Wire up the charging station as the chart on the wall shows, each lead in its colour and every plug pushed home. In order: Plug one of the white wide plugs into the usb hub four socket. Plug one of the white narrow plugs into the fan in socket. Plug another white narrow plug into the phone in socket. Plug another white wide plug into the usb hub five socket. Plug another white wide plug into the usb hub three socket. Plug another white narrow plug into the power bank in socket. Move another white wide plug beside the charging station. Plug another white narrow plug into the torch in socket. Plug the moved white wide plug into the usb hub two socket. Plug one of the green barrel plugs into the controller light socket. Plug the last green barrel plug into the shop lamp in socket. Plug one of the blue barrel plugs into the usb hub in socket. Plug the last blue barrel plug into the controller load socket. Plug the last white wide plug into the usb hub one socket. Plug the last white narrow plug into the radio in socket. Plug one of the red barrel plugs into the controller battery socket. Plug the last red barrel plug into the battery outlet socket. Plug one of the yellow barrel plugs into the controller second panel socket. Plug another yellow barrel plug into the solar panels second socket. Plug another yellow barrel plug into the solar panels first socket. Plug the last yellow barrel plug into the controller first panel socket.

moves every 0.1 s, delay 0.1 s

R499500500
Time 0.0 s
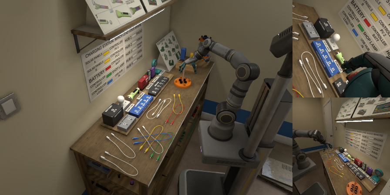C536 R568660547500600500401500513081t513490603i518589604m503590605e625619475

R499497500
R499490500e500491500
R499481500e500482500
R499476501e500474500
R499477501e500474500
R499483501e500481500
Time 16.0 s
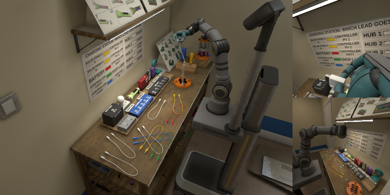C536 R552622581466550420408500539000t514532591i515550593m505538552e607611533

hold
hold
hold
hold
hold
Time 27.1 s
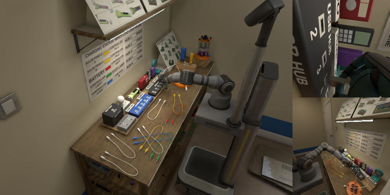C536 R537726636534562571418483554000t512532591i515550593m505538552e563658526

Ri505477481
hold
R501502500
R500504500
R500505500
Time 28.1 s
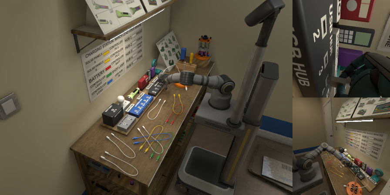C536 R537727636533562571418482554000t511533590i515550593m505538552e563659526

hold
hold
hold
R501506501
R501507501
R501508500
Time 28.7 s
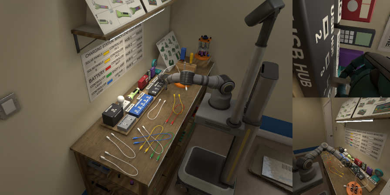C536 R537728636533563571418482554000t510533590i516550593m505538552e563659527

R501509500
R501509500
hold
hold
hold
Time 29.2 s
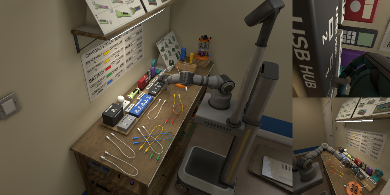C536 R537729636533563571418482554000t509534590i516550593m505538552e562660527

R501503501
R501501501
R501500501
R501499501
R501498501
hold
Rt508519487i504479482
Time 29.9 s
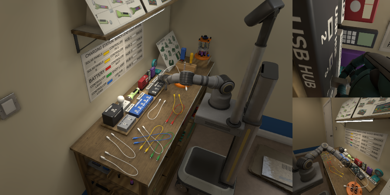C536 R537729636533563570418483554000t510533590i516550593m505538552e562659527

Rt508518488i504479483
Rt508520486i504478481
R500498501t508522483i505476479
hold
hold
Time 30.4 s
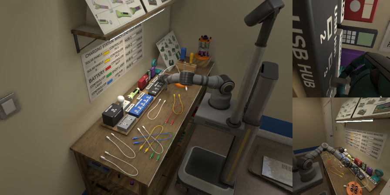C536 R537729636533563570418483554000t510533590i516550593m505538552e563659527

R501500500t504513493i502486491
R501502500t501500500i500499500
Rt500499500i500501500
R500501500t500498500i500502500
R499498497t500497500i500502500
R497493493t500497500i500503500
R494483487499500500500t501491500i499507499m500499504
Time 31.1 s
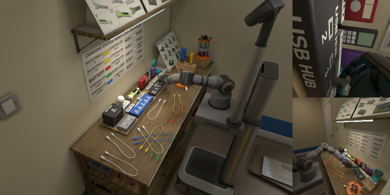C536 R537729636533563570418483554002t510531591i516552593m505538552e562660526

R492472484497500499500t503491500m500499505
R493457487494499498500i499503498m500500505
R496446491491499497500m500500505
R499439496488499497500t501499500m500500505
R503438498486499498500t501499500m500500504
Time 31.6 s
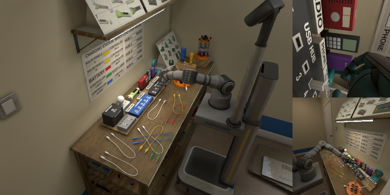C536 R534716630534566567417487554013t513522591i515558592m505537558e566651521

R508443498483499500500
R514450496481499503500m500500501e532453513
R519463493481499506500m500500501e535456515
R523474491481500509500
R525484489481500511500
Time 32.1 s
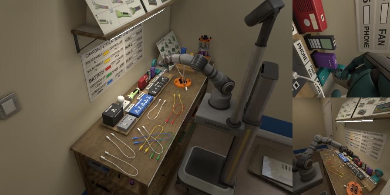C536 R537694628532580550416499554014t514521591i515558591m505537562e578630525

R526489489481500511500
R526491489481499511500
R526492489481499511500
R526492489481499512500
R526492488481499512500
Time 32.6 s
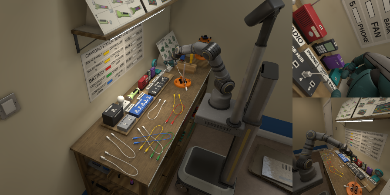C536 R548689622517595527416500554014t514521591i515558591m505537562e596616532

R524491489482499511500
R523492489483499510500
R520493491485499508500
R516495493488500507500
R509497496492500504500
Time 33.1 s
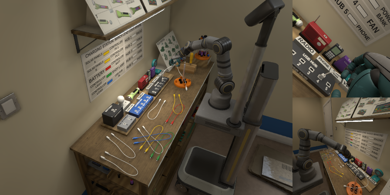C536 R557686616501600502415500553014t514521591i515558591m505537562e611611538

R504499499496500502500
hold
hold
hold
R510504501497499502500
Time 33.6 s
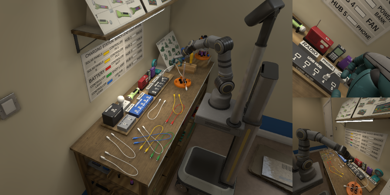C536 R560685615497600495415500552014t514521591i515558591m505537562e613610539

R521509501494497503500t501503499i500497499m500500499
R536517502490495506500t500501500i499500500m501500500
R545523503487494507500t500504499i500497499m500500499
R548530503485493508500t500500501i500500501m500500501
R547534504485494508500t500499500
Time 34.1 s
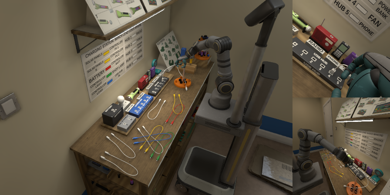C536 R569690615493599486412500548012t514523590i514557591m506537562e611611542

R545539503486494507500i500501501
R542543503487494506500t500499500
R537547502488495505500e481534553
R530550502490496504500e486537551
R520549501493498503500
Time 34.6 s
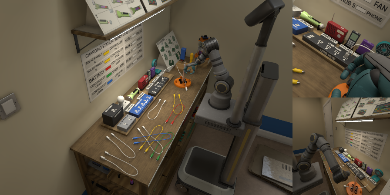C536 R587706615485593466408500540012t514522590i515557592m505537563e600621561

R511546500
R504537500
R501528500
R500516500
hold
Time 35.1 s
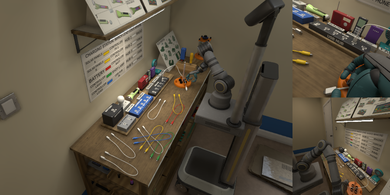C536 R593724615483590460408500538012t514522591i515557592m505537563e598633574

hold
hold
R498501501502496499500
R496504502503493499500
R493507502505488499500
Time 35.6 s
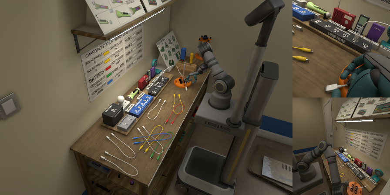C536 R593726615484590460407500537012t514522591i515557592m505537563e598634575

R492509503507485499500
R491510503508483499500
R491511503509482500500e492510503
R491510503509482500500
R492510502508483500500
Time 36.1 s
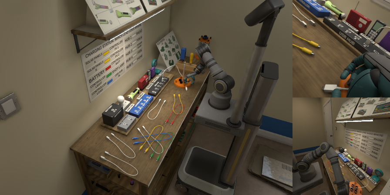C536 R590730617493594467401498515012t514522591i515557592m505537563e596637576

R493508503507485500500
R494507502506488501500
R495505502504491501500
R497503501503494501500
hold
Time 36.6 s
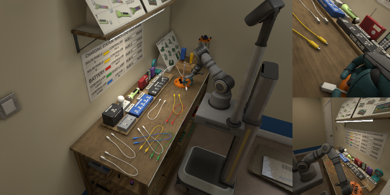C536 R587733618498597475400497496012t514522590i515557592m505537563e593640577

R499501500501499500500
hold
hold
hold
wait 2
R499511499499500500500
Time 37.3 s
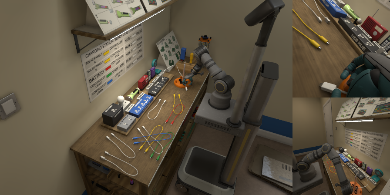C536 R587734618499597476400497494012t514522590i515557592m505537563e593640577

R497521498498500499500
R497525497
R497519498498500499500
R498513500
hold
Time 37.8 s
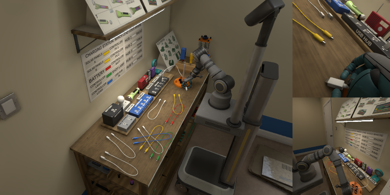C536 R586741617499597474400497494012t514522590i515557592m505536562e593644579

hold
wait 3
Rt500504500i500496500
Rt500505500i500495500
Ri500495500
Ri501495500
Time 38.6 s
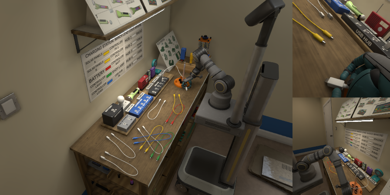C536 R586741617499597474400497494008t514524591i515554592m505536561e593644580

Ri501495500
Rt501501500i501495500
Rt500498500i500499499
Rt501504498i501494497m500501500
Rt501510495i502489494m500500498
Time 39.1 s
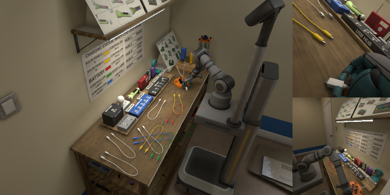C536 R586741617499597474400497494004t514526591i515549593m505536561e593644580

Rt501513494i502487493m500500497
hold
Ri501488493m500500497
hold
Rt502513494i501488493
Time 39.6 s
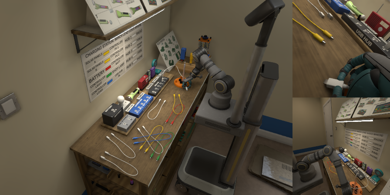C536 R585741617499597474400497493003t514527590i517548592m505537559e593645580

R501502501i502487492m501500497
R501500501
R501496501
R503489500m500500498
R504481499m500500498e499489492
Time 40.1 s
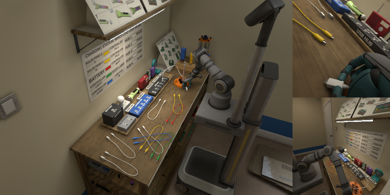C536 R586741617499597474400497493003t515527591i517548592m505537555e593644580

R505472498t501509496i500491495m500500498
R504470498t501506497i500493496m500501498
R503478498
Rt501507497
hold
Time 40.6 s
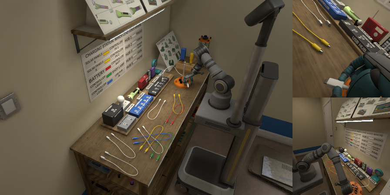C536 R587731616499597474400498494004t515526591i516548592m505538553e593638576

Rt500507497
hold
hold
hold
hold
